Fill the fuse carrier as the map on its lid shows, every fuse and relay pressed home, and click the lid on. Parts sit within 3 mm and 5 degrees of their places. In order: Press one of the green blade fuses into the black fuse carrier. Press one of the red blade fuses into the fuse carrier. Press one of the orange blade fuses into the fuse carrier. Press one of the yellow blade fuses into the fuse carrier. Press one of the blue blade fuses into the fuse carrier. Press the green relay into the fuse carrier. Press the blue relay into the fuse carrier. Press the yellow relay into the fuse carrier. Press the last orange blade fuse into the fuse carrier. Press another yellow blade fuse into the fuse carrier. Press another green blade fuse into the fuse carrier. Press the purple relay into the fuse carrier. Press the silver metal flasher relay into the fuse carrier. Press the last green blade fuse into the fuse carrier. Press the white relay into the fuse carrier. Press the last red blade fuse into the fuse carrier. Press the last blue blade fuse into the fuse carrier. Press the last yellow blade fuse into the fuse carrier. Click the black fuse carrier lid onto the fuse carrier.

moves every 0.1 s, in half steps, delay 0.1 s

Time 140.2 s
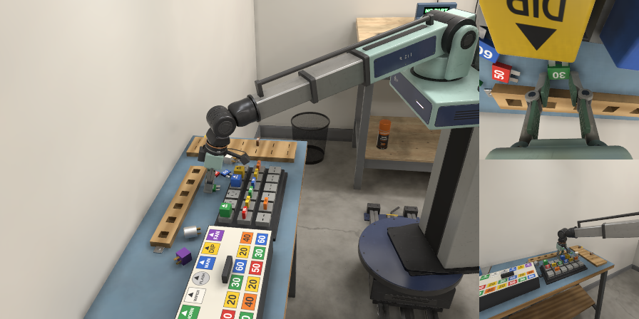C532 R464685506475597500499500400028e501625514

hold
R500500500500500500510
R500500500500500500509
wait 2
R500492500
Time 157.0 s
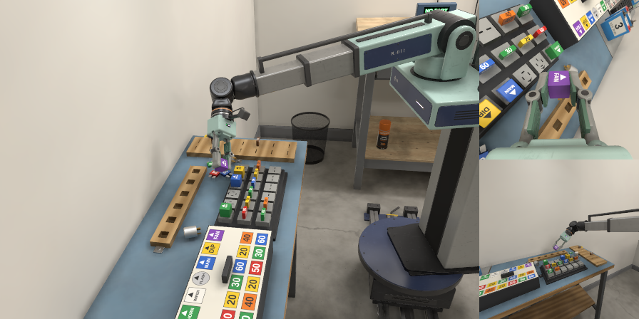C532 R479654492496553415426441467027e506620545

R550516602448552430500
R548526602447550430500
R547536597448546430500
R540550583453538438500
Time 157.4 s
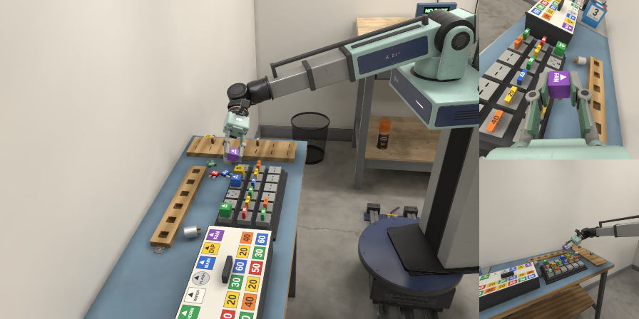C532 R487657509487530405404471504027e518634564

R532560567463530446500
R521558542476518464500
R511548523487510476500
R504532509
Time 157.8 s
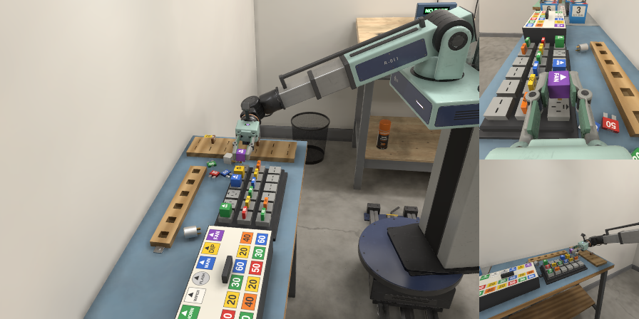C532 R491666517480517404402498520027e526647572

hold
hold
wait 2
R500504500
R498510501
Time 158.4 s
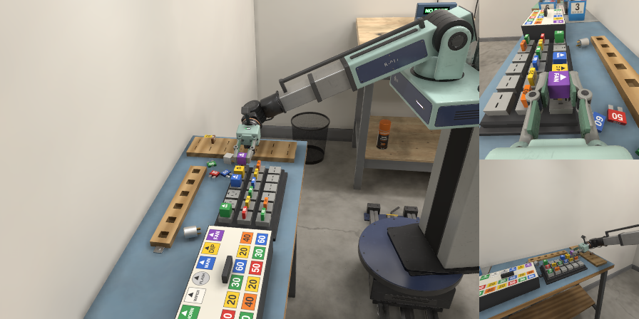C532 R491668518480517404402500521027e526649572

R498514501
R498514501
R500514500
R500514500
